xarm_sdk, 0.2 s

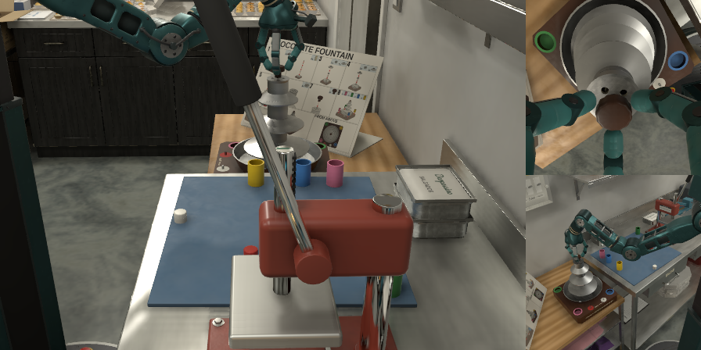R 404 478 1087, 0 0 -100, -71 -70 0, 36, tips 0 -26 152, 23 13 152, -23 13 152. Base. Camera 916 -831 1458, -35 83 -43, 92 39 0
arm.set_servo_cartesian([403.8, 478.1, 1087.0, 179.9, 0.2, -45.3])
arm.set_gripper_position(206)
arm.move_thumb(0.0, -26.1, 152.0)
arm.move_index(22.9, 13.2, 152.1)
arm.move_middle(-22.6, 13.1, 152.4)
base.move(0.0, 0.0, 0.0)

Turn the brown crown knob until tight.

arm.set_servo_cartesian([404.0, 478.1, 1086.9, 179.9, 0.2, -45.8])
arm.set_gripper_position(158)
arm.move_thumb(0.0, -22.1, 152.0)
arm.move_index(19.0, 11.3, 152.1)
arm.move_middle(-18.9, 11.2, 152.4)
base.move(0.1, 0.0, 0.0)
